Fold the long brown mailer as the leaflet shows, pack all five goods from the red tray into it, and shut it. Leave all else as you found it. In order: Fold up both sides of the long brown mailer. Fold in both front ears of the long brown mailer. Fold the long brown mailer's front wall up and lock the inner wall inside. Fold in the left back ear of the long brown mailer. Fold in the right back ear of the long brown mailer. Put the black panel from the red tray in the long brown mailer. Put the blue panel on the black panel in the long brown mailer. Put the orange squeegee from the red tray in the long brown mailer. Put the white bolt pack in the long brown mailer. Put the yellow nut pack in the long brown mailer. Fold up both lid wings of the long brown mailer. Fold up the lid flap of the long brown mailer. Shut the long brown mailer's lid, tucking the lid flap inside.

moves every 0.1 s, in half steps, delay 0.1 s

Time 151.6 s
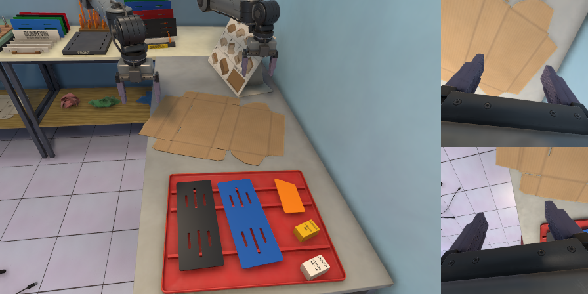C541 R445620439500600500599500513094e396560515 L544618490500600500599500513094e496571567

hold
R500506500 L500506500
R500520500e500518500 L500520500e500518500
R500534500e500536500 L500534500e500536500
R499542502e500544500 L499540502e500544500
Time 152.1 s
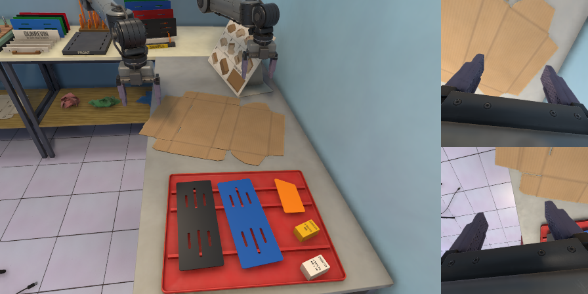C541 R445624439500600500599500513094e397564515 L544623490500600500599500513094e496575567

R500534500e500540500 L500534500e500540500
R500522500e500526500 L500524500e500526500
hold
hold
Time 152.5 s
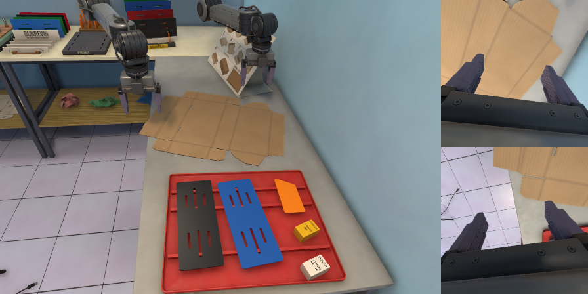C541 R445629439500600500599500513094e396570515 L543628490500600500599500513094e496581567

R466520521500468500466 L466522505500532500466
R433540545500436500500 L432542510500564500500
R420542556500418500500 L417544516500582500500
R432530549500408500500 L428532511500592500500
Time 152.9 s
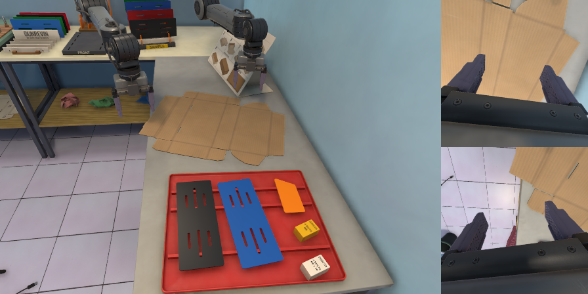C541 R433636447500600500585500552088e388576524 L531635492500600500596500472076e491581573

R440522541500402500500 L438524506500598500500
R438522541500398500500 L436522509500602500500
R437522544501398502500 L435522511498602501500
R438520541501398502500 L439522510499600502500
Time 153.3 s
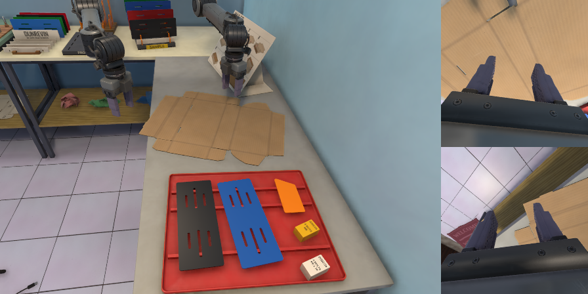C541 R420640456500600499524501597060e380579535 L517640494500600500549500413060e490580579

R444516538499402498500 L442518507499598502500
R448514537499408498500 L443516505498592501500
R450514536499412498500 L446514506497588503500
R453512533497414497500 L448510507497586503500
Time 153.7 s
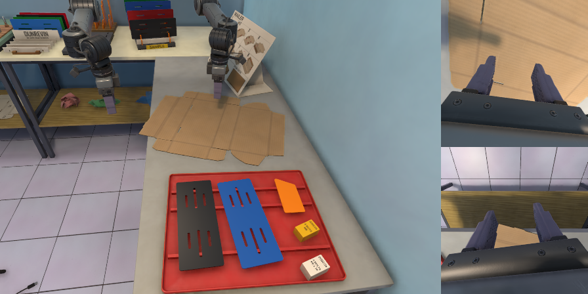C541 R407644464502600499453502588060e375580541 L504643495499600499477498403060e492580581

R453510533497414495500 L448510506495584503500
R451510536499414496500e487502530 L448512507497584505500
R453510533497414497500e498502538 L448510507497584505500
R453510535497414497500e500502537 L448510507495584503500
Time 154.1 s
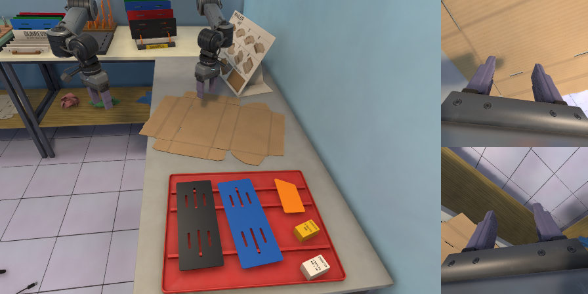C541 R397646471506600499409506540060e370581548 L492646497495600498422494437060e494580580

R451510536497414497500e502500532 L448510507495584503500
R457510532499420496500e505500526 L452510506497580503500
R474506517499452496500e504500514 L470506504499548502500
R493502504499484498500e501500504 L492502500501514502500
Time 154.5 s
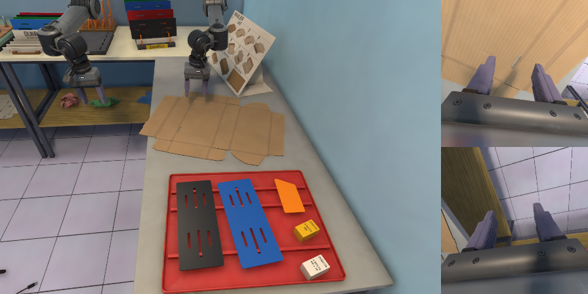C541 R388648478509600501401509488060e371581553 L483648498492600498401492486060e501580577

Re500502500
R500500500
hold
hold
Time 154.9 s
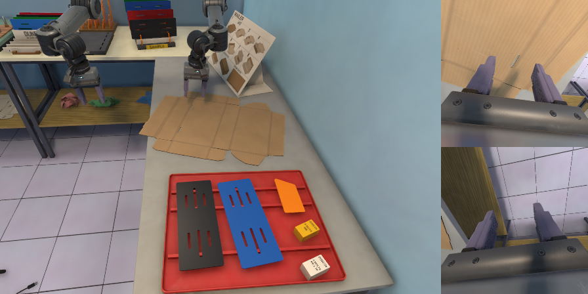C541 R388648478509600501401509487060e371581553 L483648498491600499401491487060e500580577

L500500500500500500500 B501499504
B502496512
B504493520
B505491528
B506489535
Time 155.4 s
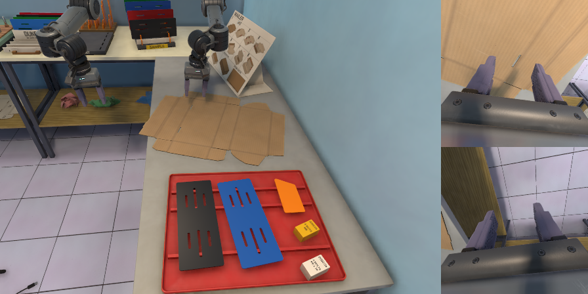C541 R390648474509600502402509482060e370581548 L484648499491600498402491482060e497580579

B508486543
B510484550
B511482556
B512481561
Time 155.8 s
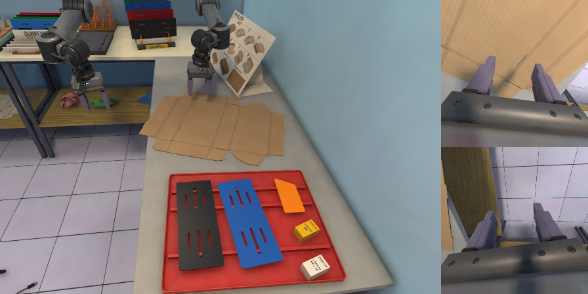C541 R398648464508600503405509469060e367581533 L487648502492600497405491469060e488580583

B513479566
B514478571
B515477574
B515476577
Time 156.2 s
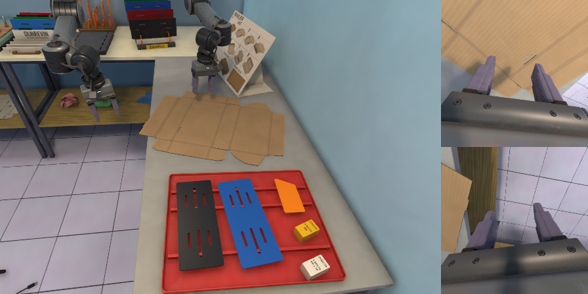C541 R412648451508600505414509450060e368581512 L492648507492600495414491450060e475580587

B516475579
B516475580
B516475580
B516475580
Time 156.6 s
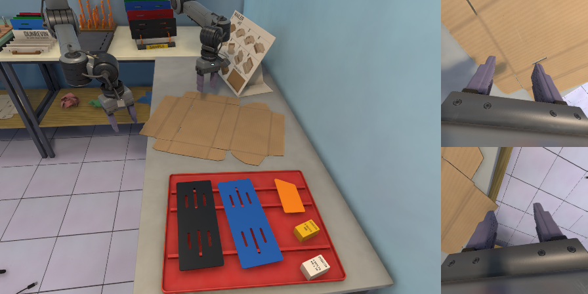C541 R432648441506600506429509430060e374581488 L496648514494600494429491430060e459580587

B516475579
B515476577
B514477573
B514478569
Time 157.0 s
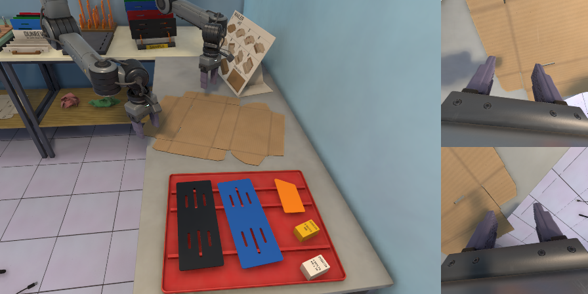C541 R453648435505600508448509415060e386581468 L497648522495600492448491415060e445580584

B513479565
B512481560
B510483554
B509485548
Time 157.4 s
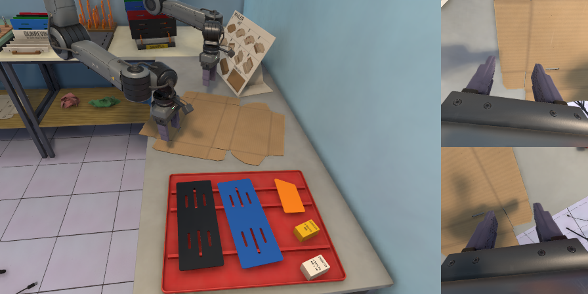C541 R471648434503600508466509406060e398581454 L497648528497600492466491406060e434580579

B508487541
B506490533
B504492525
B503494518
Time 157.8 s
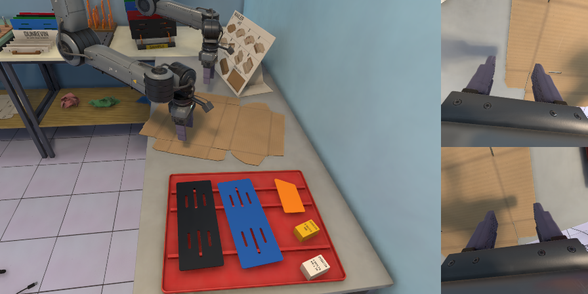C541 R482648436502600509477509403060e406581447 L497648532498600491477491403060e428580576

B502497510
hold
hold
hold
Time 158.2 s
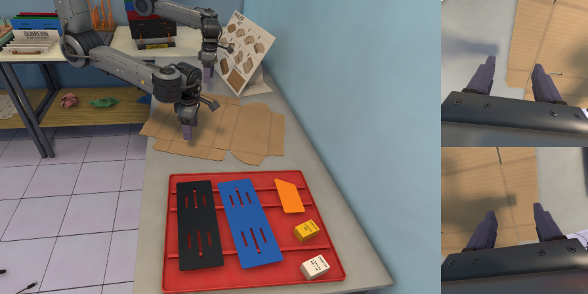C541 R484648437502600509480509402060e407581446 L497648533498600491480491402060e428580575

hold
hold
hold
R468520488e458496482 L497518480
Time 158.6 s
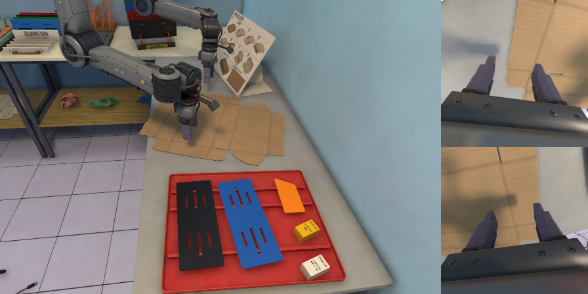C541 R484648437502600509480509403060e407581446 L497648533498600491480491403060e428580575

R442536476e428492461 L492536463
R452526482 L489528476
hold
hold
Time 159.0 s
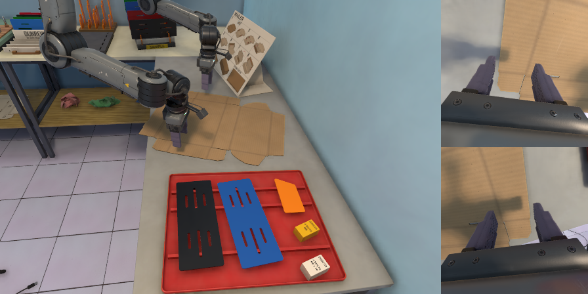C541 R475653433502600509480509403060e397580440 L495653528498600492480491402060e432580582

R502500501
R499506498 L498506499
R499536498 L497536497
R499564498 L499564498
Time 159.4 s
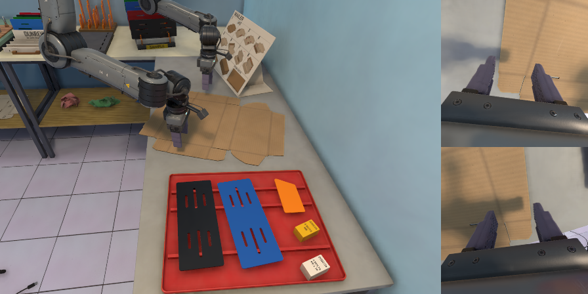C541 R476656433502600509480509403060e397579436 L495656528498600491480491402060e434579584

R497562497 L498562501
R499542498 L498542501
R502520508 L498520492
R503506518498500501500 L497504482
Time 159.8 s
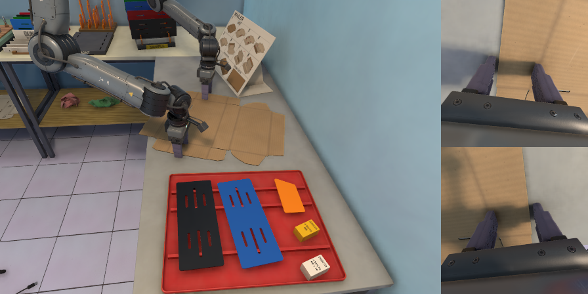C541 R476665433502600508479508403060e397578429 L495665528498600492480492402060e439578589

R503504518496498501500 L497502482502500499500
R502502516492498502500 L497500488508500498500
R501496512483498505500 L498494492519500495500
R501490512474498505500 L497486490527502493500
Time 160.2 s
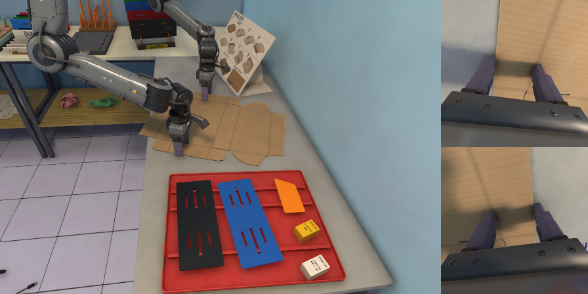C541 R476665434499600498480498402062e397577426 L495665526500600502480502402062e442579587

R502482516484500502500 L498480486
R503472520502500499500e491504527 L497470480498500501500
R505464528516498498500e481510561 L491462475486500504500
R507460533522498496500e484514581 L490458470478500504500e446506475
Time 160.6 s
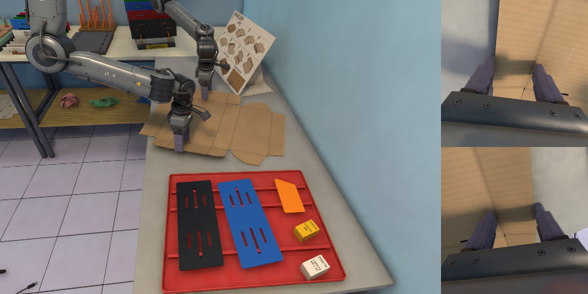C541 R477659436498600493480493402063e396577429 L495659524501600507480507402063e441579585

R509460541521500494500e493514591 L490460461476500504500
R509466549521500494500e501512591 L488464454479500506507
R509476558518498497500 L487472443483502505500
R511488565 L485484436
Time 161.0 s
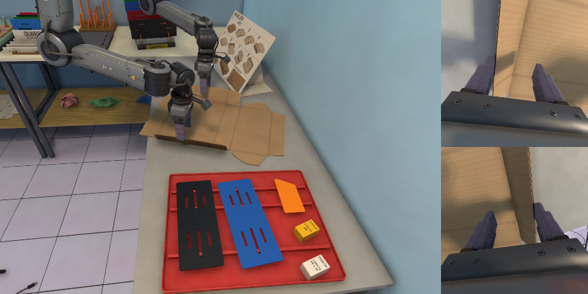C541 R478650444501600505480505402062e395579446 L493651517499600495480495402062e432580576

R512506569508500498500 L485502434490500501500
R511522565 L484520438
R510538555 L486536448
R507546544 L490542463
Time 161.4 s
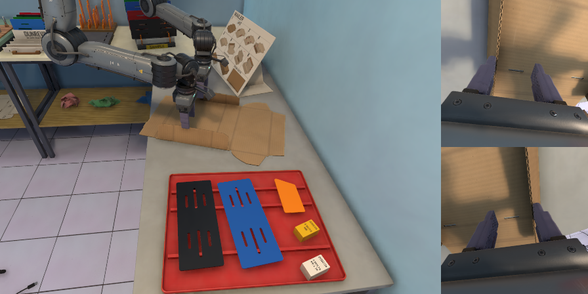C541 R481651458502600507480507402057e397580444 L490652502498600492480492402058e437581573

R501538518 L494536485
R498526501 L498526499
R498522499
R496518493 L501516510
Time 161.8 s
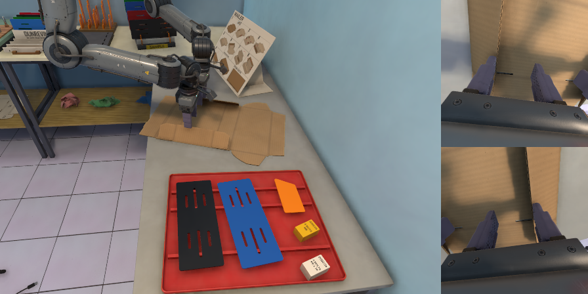C541 R482654462502600507480507402058e399580441 L489654499498600492480492402059e440581572

R491504475 L503502528
R488490454 L509490549
R485486442 L512488563
R482488439502498499490e486496524 L512490569500502500491
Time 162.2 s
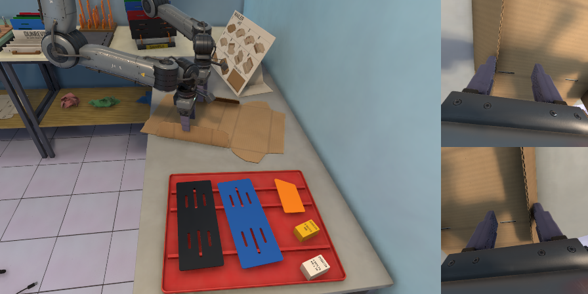C541 R480653453502600508480508402060e396580444 L491652507498600491480491402060e435581575

R475504436500500500500e481494505 L505508575502502499500
R462518442498500501500e471492477 L489522575e476490552
R436518467494500502500e442482460 L454522560506500498500e469486564
R412512496490500503500e416472450 L421516544510500497500
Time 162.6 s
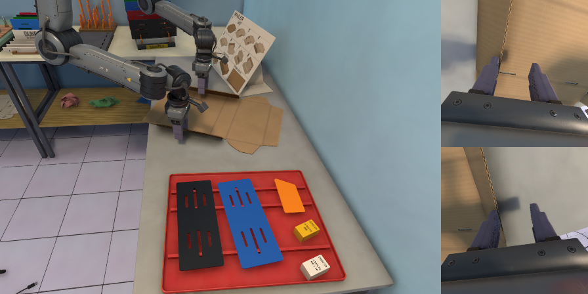C541 R472655441502600506480507402050e389578441 L488654521499600493480493402050e429579584

R402510512490500503500e411462437 L402514536510500499500
R409508514490500503500e424456431 L407514533510500499500
R446502506 L441512520
R482500503
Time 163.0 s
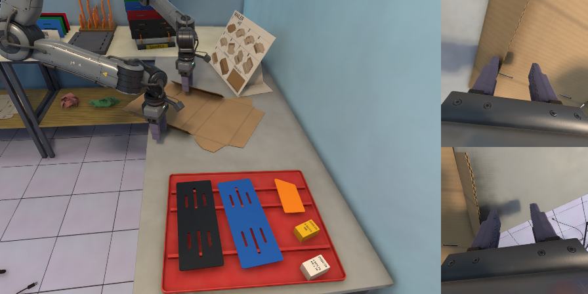C541 R454656443500600500480500402050e375571430 L472655526500600500479500402050e426576596

L495510503
hold
hold
hold
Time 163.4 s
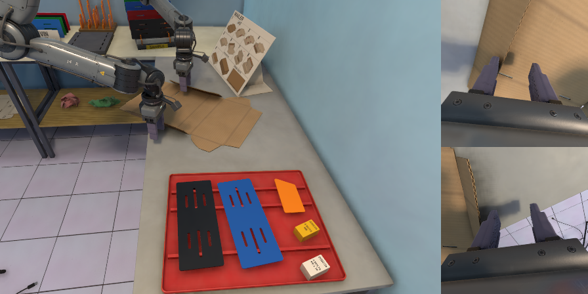C541 R453656443500600500480500402050e373570429 L471655527500600500480500402050e426575598

hold
hold
hold
hold
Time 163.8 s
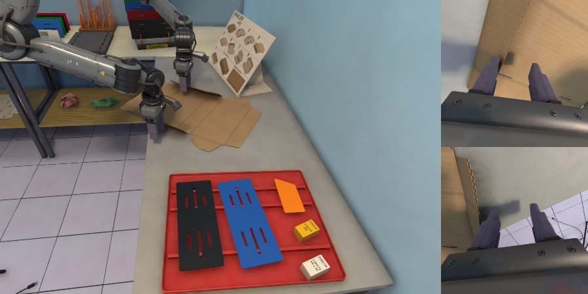C541 R453656443500600500480500402050e373570429 L471655526500600500480500402050e426575598

hold
hold
R500476508500504500510
R502456522500508500500
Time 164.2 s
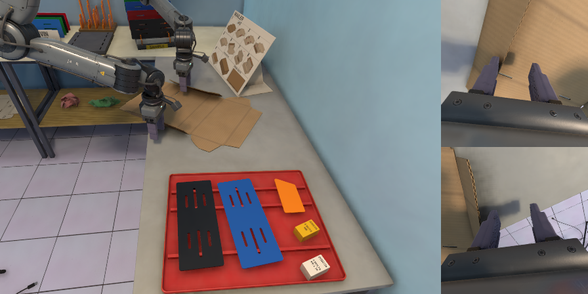C541 R454654444500600500479500402050e373570431 L471655526500600500480500402050e426575598

R502466553500520500500
R503488576500532500500
R504506571500530500500
R504516555502520499500
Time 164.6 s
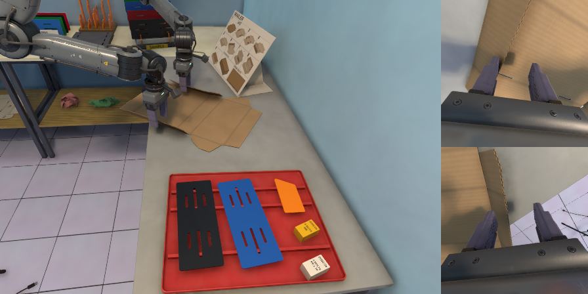C541 R454650458500600500461500408060e374570431 L471655526500600500480500402050e426575598

R504524532504510499500
R505526519505504497500
R513508527509502496500
R520486544511500495500
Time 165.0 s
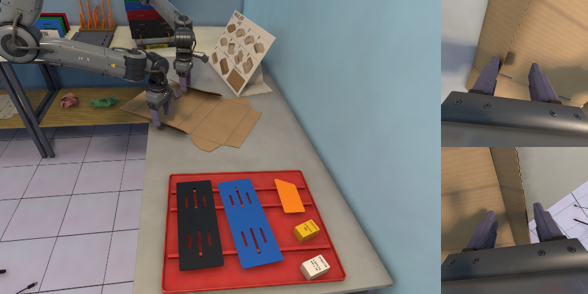C541 R456654464502600504456505410060e377571430 L471655526500600500480500402050e426575598

R522482552507498496500
R524490552
R526500551
R523508550
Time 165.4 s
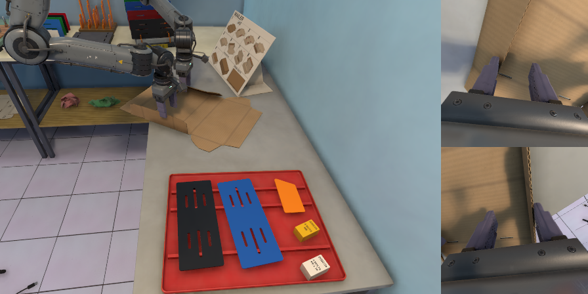C541 R462651475504600507457508410060e382574432 L471655526500600500480500402050e426575598

R519518542
R517524535
R511522524e519508509
R506514513502500499500e506504509
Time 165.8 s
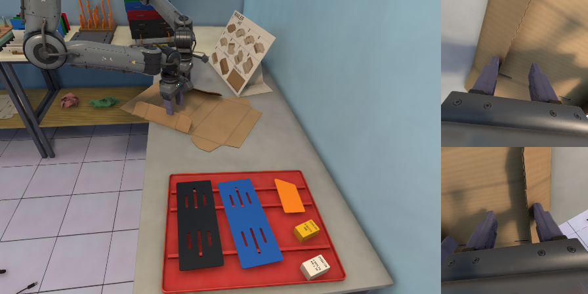C541 R465655482504600507457508410060e389577432 L471655526500600500480500402050e426575598

hold
R499502502
R491488488
R482474472
